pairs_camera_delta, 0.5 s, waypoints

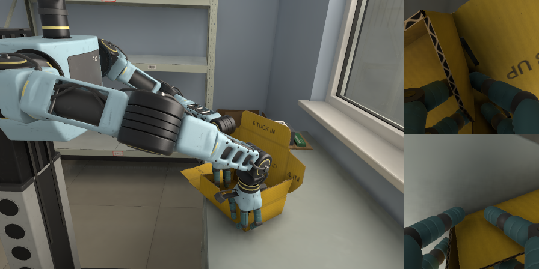R 117 244 777, -3 83 56, -30 -54 79, 18, tips 18 -14 131, 19 20 131, -19 12 131, -19 -26 131. L 67 178 966, 1 92 39, -6 -39 92, 0, tips 19 4 130, 19 -10 130, -19 -2 130, -19 17 132. Base. Camera 1331, 3 -92 -38

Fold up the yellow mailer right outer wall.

R: position x=+5 y=+2 z=-3 rotation rx=+3.6 ry=+0.4 rz=+2.3 grip=-8 thumb thumb_x=+0 thumb_y=+8 thumb_z=+1 index index_x=+0 index_y=-1 index_z=+0 middle middle_x=+0 middle_y=-7 middle_z=+0 ring ring_x=+0 ring_y=+1 ring_z=+0 | L: position x=-4 y=+12 z=+2 rotation rx=-0.3 ry=+2.8 rz=+1.4 grip=+1 thumb thumb_x=+0 thumb_y=-13 thumb_z=-7 index index_x=+0 index_y=+22 index_z=-11 middle middle_x=+0 middle_y=+17 middle_z=-11 ring ring_x=+0 ring_y=-29 ring_z=-12 | base forward=-1 left=+0 turn_left=+0.0
